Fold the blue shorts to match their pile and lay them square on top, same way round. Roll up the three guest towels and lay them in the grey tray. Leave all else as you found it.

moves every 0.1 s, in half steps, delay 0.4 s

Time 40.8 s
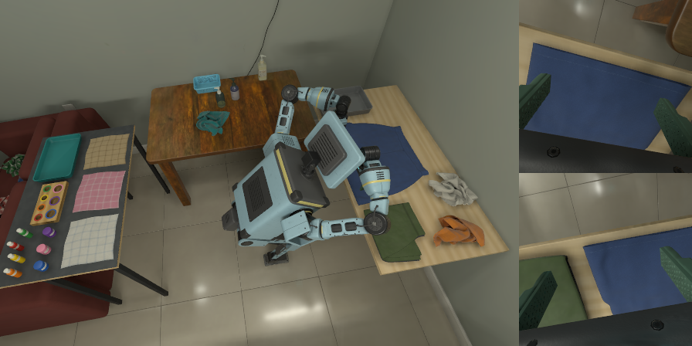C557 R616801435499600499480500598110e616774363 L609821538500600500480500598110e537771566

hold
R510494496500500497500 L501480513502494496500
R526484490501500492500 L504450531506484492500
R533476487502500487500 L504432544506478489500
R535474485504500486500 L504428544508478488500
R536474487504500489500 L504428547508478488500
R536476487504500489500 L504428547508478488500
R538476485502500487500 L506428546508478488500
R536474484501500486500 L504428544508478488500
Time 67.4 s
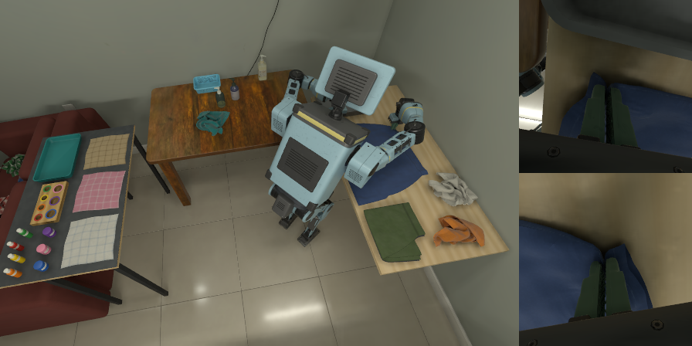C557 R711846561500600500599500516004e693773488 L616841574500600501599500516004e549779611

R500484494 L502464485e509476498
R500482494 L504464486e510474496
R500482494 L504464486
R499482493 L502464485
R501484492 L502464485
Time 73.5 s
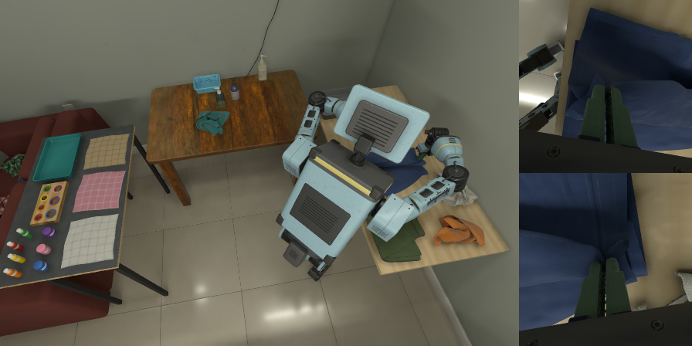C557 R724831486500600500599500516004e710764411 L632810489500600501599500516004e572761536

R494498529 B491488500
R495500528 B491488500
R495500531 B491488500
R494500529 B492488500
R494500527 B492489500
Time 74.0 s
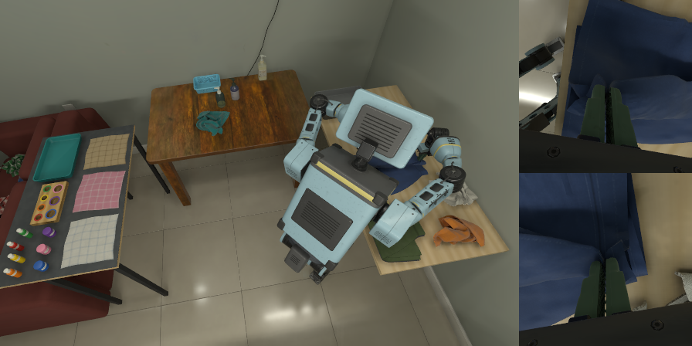C557 R724830486500600500599500516004e707765411 L633810482500600501599500516004e573761529

R496502525 B492489500
R496500522 B493491500
R496498520 B494492500
R498500515 B495494500
R499500511 B497495500
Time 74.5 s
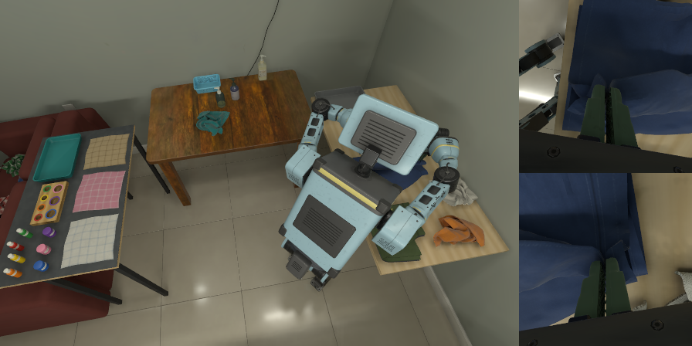C557 R724830486500600500599500516004e702768412 L635810474500600501599500516004e575761521

R499500508 B498497500
hold
hold
hold
hold
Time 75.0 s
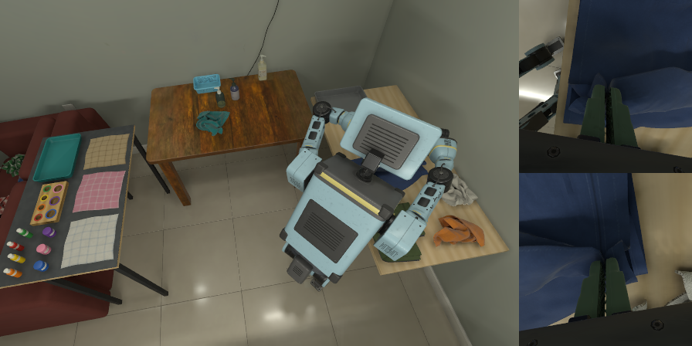C557 R724830486500600500599500516004e697770413 L636810468500600501599500516004e576761516

hold
hold
hold
hold
Le503508500
Le507530505
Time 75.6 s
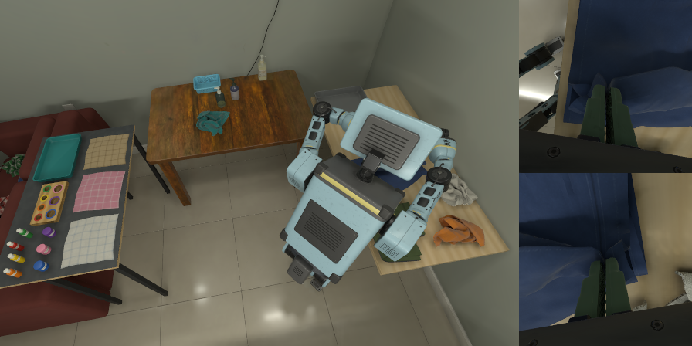C557 R724830486500600500599500516004e696771414 L636810468500600501599500516004e576761516

Le513548502
Le514550501
Le514548498
R501502499503500500500 L500504494503500500500
R501504499508500501500 L500512484510500502500e519490491
R500508494515500502500 L501516477515500502500e528470486
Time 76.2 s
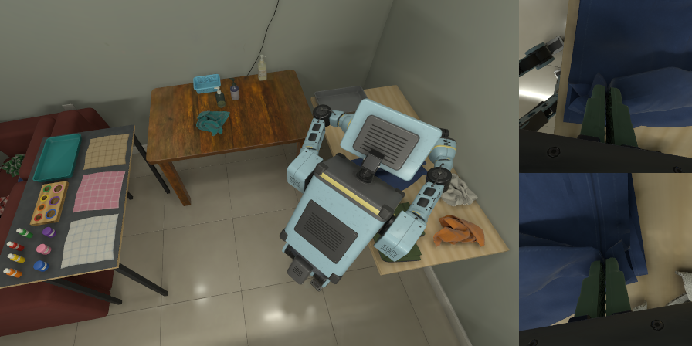C557 R724830486500600500599500516004e697771414 L636810468500600501599500516004e577767517

R502506493518500503500 L503516473515500502500e529456482
R502508493515500502500 L500518473515500502500e529454482
R500504497515500502500 L500516476515500502500e533456477
R498510494515500502500 L500518476515500502500e536466474
R503500497518500503500 L503514476514500501500e536476474
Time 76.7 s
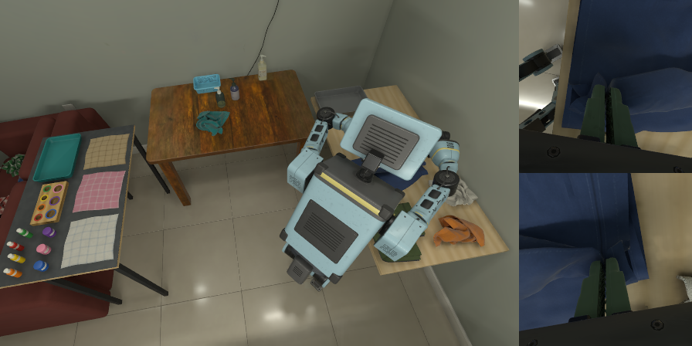C557 R724832485499600509599500516004e704769406 L636813464498599510599500516004e584768514

R502510493517500504500 L499518474515500502500
R500506494515500502500 L500516476515500502500
R500506494515500502500 L502516475515500502500e546510467
R500506494515500502500 L502516475515500502500e544514469
R502506496515500502500 L502516475515500502500e542504466
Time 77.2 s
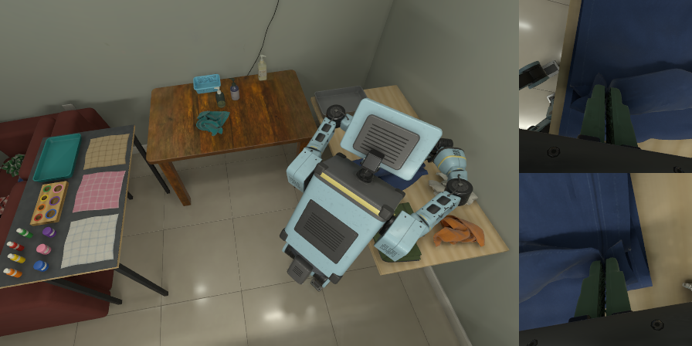C557 R724834484496597523599500516004e710769397 L636817458497597523599500516004e592760508

R500504497518500503500 L502516475515500502500
R499510493515500502500 L500520476514500504500
R503506495515500502500 L501522477510500505500
R502510496514500504500 L501528480507500505500
R500510494513500502500 L503528482507500505500
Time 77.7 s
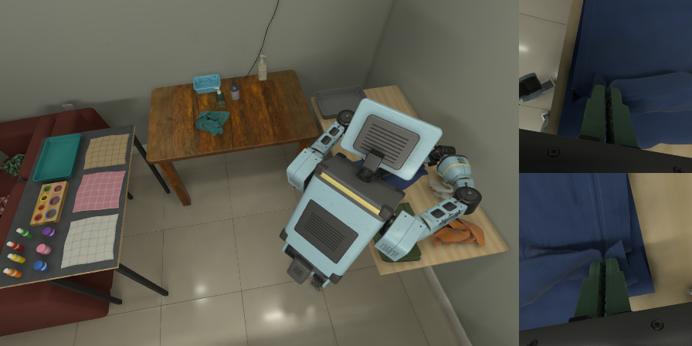C557 R724835483494593538599500516004e716771387 L637822451495592538599500515004e604761499

R500508494514500501500 L501528480505500506500
R502508493514500501500 L503528479505500506500
R502510493513500502500 L503528482507502505500
R502510496513500502500 L503528482505502503500
R502510496513500502500 L501528480505500503500
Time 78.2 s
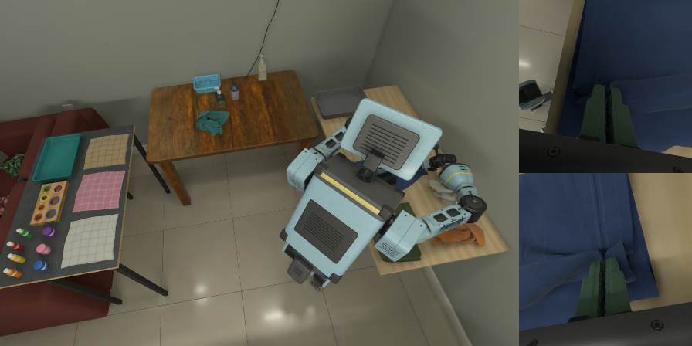C557 R724838481492586550599500516004e720775379 L637829445491588546599503515004e613763490

R500510494513500502500 L501528480507500505500
R500508494515500502500 L503528479507500505500
R502508493515500502500 L503528479505500506500e517538471
R503508495511502501500 L502522485504500504500e511544482
L501510492e505526490
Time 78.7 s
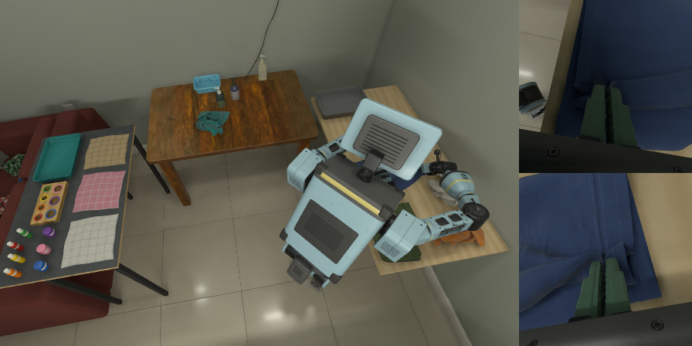C557 R725840479490579560599500516004e722779372 L638837440487585552599506515004e619769482

hold
R501498501500500500500
R500502500
hold
hold
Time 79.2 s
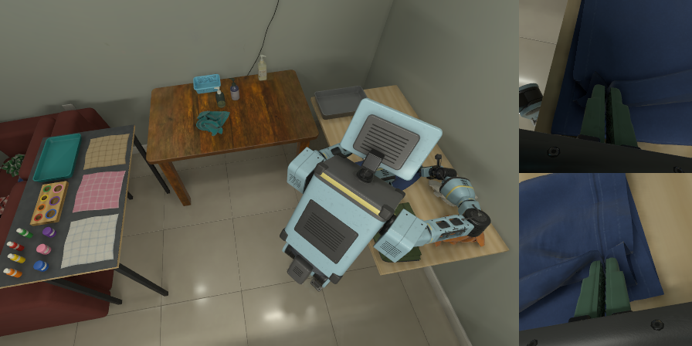C557 R725842478490573568599500515004e722782366 L639842436485582555598508515004e623777476

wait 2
R500500500500500500507 L500502500500500500510
R500502500500500500518 L501504501501500501518
R497504500 L501506501
R497504500500500500510 L503504500500500500509
hold
R500502500500500500508 L500500500500500500507
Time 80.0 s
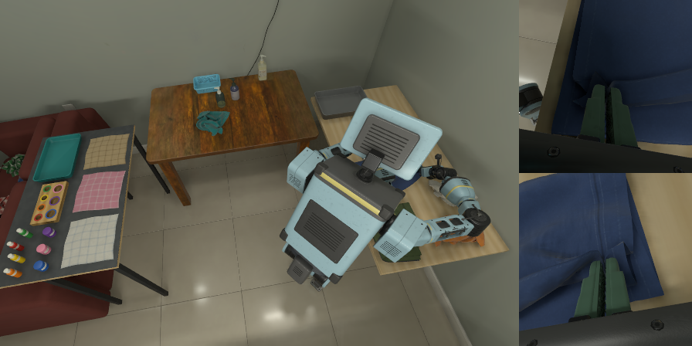C557 R725842478490573567599500515005e722782366 L639842436485582555599508515007e623776477

hold
R500500500500500500507 L500502500500500500507
hold
R499498499 L500498500
R499492493 L504492496497500497500
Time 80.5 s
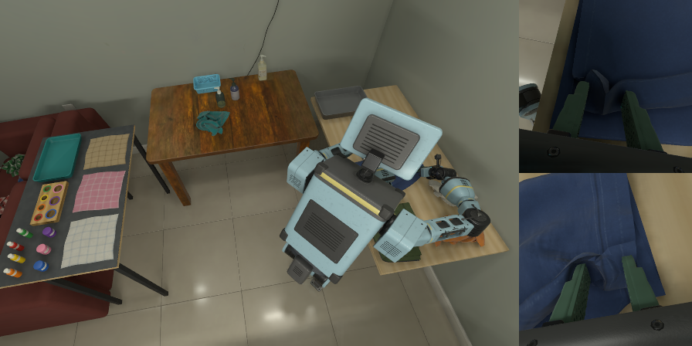C557 R725843478490573567599500515037e722783366 L639843436484582555598509515037e623777476

R502486487 L508488491493498493500
R502484485 L506484489493498493500
R502484485 L508484491495500491500
R502482485 L509484489495500491500e498482504
R501480486 L508482491493500493500e499472501
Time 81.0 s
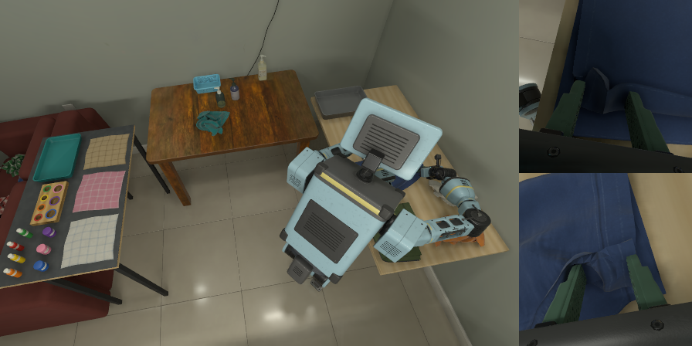C557 R725842477490573567599500515044e723782365 L640842436486583554599507515044e623776477

R498474489492500499500 L507474493489500494500e492458509
R495466491483500499503 L508466501485500498503e485448519
R492464494479500497500 L508462503482500497500e480446523
R492464494479500497500e496478511 L507460502482500497500e476450524
R493462493479500497500e494460521 L506460500482500497500e476468527
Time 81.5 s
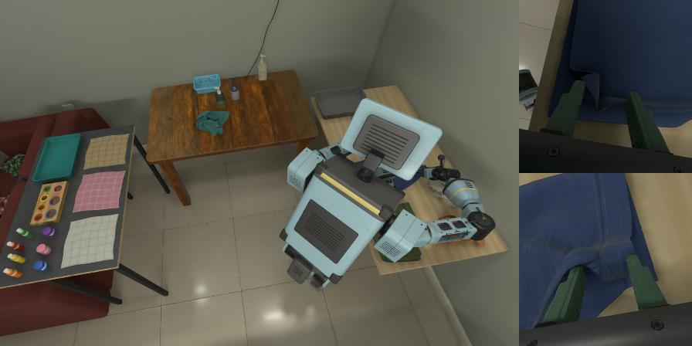C557 R725837473490573567599500515044e723780361 L641838433491587549599501515044e623772477

R494466490479500497500 L508462501482500497500e477484528
R493458493479500497500 L508460501482500497500
R493462493479500497500 L507460502482500497503
R493462493479500497503 L507460502482500497500
R495466491479500497500 L507464502485500498500
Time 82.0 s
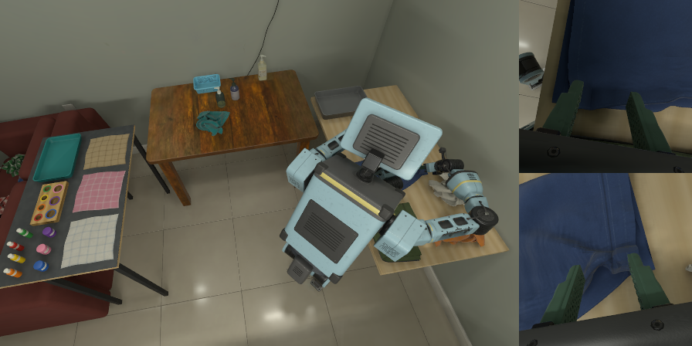C557 R724828471491584553599500515047e723771365 L643828433494594535599500515047e617760483

R496478496 L504478502490500498500
hold
R501500499 L501500499
hold
hold
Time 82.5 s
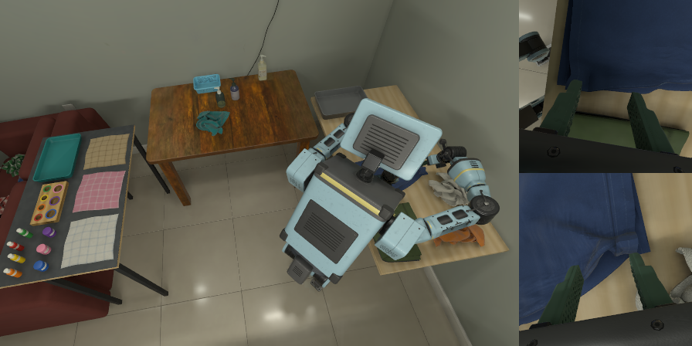C557 R722817469494593535599500515050e720761372 L646817434497598519599500515050e611758491

hold
R492502499496496498500 L500502518500494500500
R483504499495490497500 L501502537499490499500
R477504501495488497500 L500502548496488498500
R473502503495486497500 L499502554496486498500
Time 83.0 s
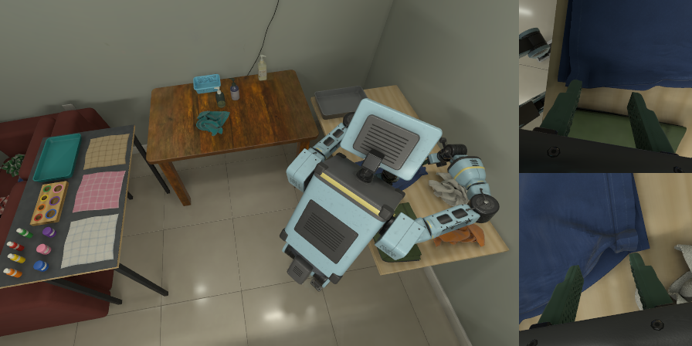C557 R722816469494594534599500515050e720760372 L646816434497599517599500515050e610758492

R470502500492484497500 L502504560496484498500
R469504498490482495500 L503504567496482498503
R466504501490482495500 L501504574496482498500e452502537
R463504501490480495503 L501504577497480497500e448502538
R462504499490480495500 L501504579497478497500
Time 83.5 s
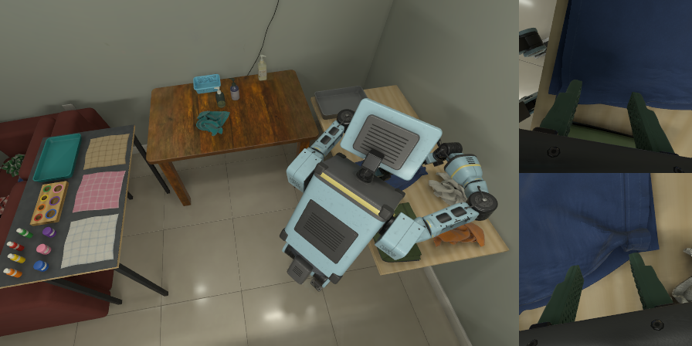C557 R716817469494596529597499526050e719760375 L646816445497599514597500526050e604759499

R462502499489478494500 L502504581495478497500
R462506499489478494500 L502504584495478497500
R460504500490478495500 L502502584495478497500
R462504499490480495500 L502504581496480498500
R465504499490480495500 L504504577497480497500
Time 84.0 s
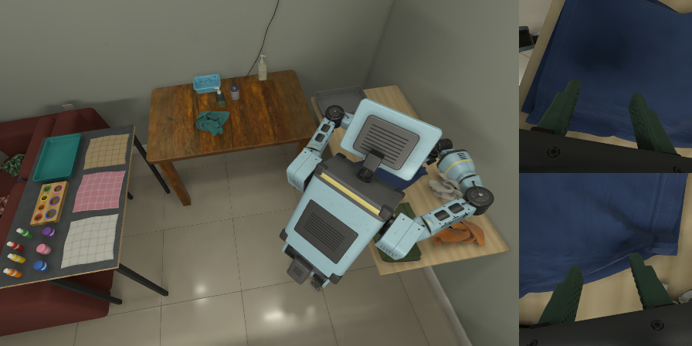C557 R706818468494598519590497543050e717758380 L646818466497600509590499544053e591762509

R467504499490480495500e484488527 L501504574497480497500e465506512
R467504499490482495500 L501504568496482498500e474502510
R470502500490484495500 L502504562496484498500e475502508
R475504498492486497503 L502504557497486497503
R479502500493488498500 L501502550497488497500
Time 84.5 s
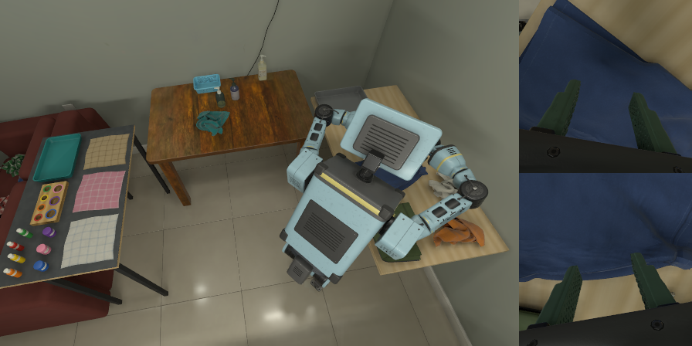C557 R696819468497600508579498561053e714757387 L647819488498600504579499561053e578766516

R480504499496490498500 L500502540499490499500
R489500499499494499500 L500500524500494500500
R497500500 L501500507
hold
hold
